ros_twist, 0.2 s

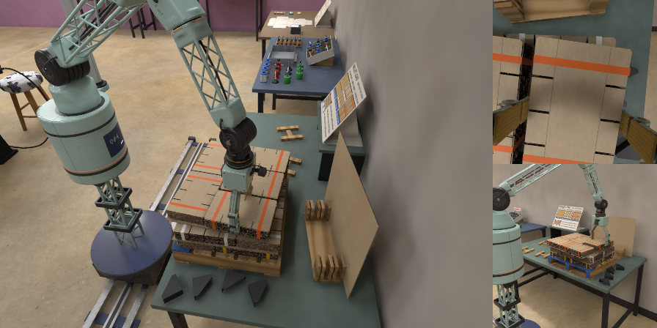R 777 -292 239, -1 0 -100, -10 -99 0, 149. Base. Camera 939 -1007 1055, -15 76 -63, 99 17 -3

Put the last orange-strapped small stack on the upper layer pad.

twist: {linear: {x: -0.021, y: 0.002, z: -0.063}, angular: {x: 0.00, y: 0.00, z: 0.00}}
gripper: {position: 0.141}
cmd_vel: {linear: {x: 0.000, y: 0.000}, angular: {z: 0.00}}
